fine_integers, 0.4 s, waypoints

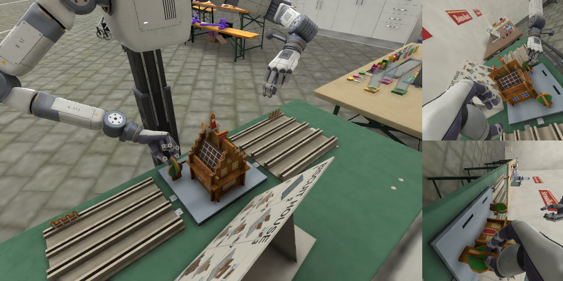R 369 -154 83, 75 7 -66, -7 100 3, 2, tips 15 37 124, 23 54 126, 7 54 125, -10 42 56, -22 42 51. L 477 199 274, 6 -22 -97, -26 94 -23, 31, tips 15 -24 124, 24 -70 125, 7 -70 125, -10 -40 66, -21 -39 60. Base. Camera 914 -356 618, -64 44 -63, 59 81 -4
36872,-15447,8312,-647,22873,657,187,1522,3732,12390,2341,5411,12567,667,5427,12481,-1017,4249,5592,-2194,4180,5093,47710,19945,27359,-4117,30663,-3546,3133,1482,-2362,12405,2392,-7017,12528,660,-6973,12515,-991,-4033,6581,-2106,-3931,5953,0,0,0

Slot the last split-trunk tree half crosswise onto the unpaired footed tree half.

36811,-15410,6078,-652,22876,643,0,1712,5375,11791,2156,4533,12237,545,4730,12200,-1065,4201,5653,-2155,4180,5090,47711,19949,27353,-4117,30663,-3546,3141,1481,-2373,12405,2390,-7075,12539,658,-6975,12513,-998,-4043,6511,-2158,-3931,5964,0,6,-1
